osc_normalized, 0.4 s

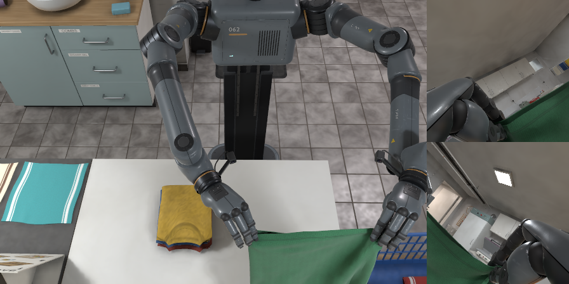R 844 -48 440, 60 44 -67, 60 30 74, 0, tips 14 38 124, 24 50 125, 6 50 126, -13 48 121. L 850 226 449, 61 -45 -66, -59 30 -75, 0, tips 15 -39 124, 24 -49 124, 6 -49 125, -13 -48 121. Base. Camera 1223 -100 1284, -60 -3 -80, -1 100 -3

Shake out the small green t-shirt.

[-0.161, 0.007, -0.321, -0.042, 0.090, -0.003, 1.00, 0.000, 0.000, 0.000, 0.000, 0.000, 0.000, 0.000, 0.000, 0.000, 0.000, 0.000, 0.000, -0.154, 0.001, -0.322, 0.044, 0.083, -0.010, 1.00, 0.000, 0.000, 0.000, 0.000, 0.000, 0.000, 0.000, 0.000, 0.000, 0.000, 0.000, 0.000, 0.000, 0.000, 0.000]
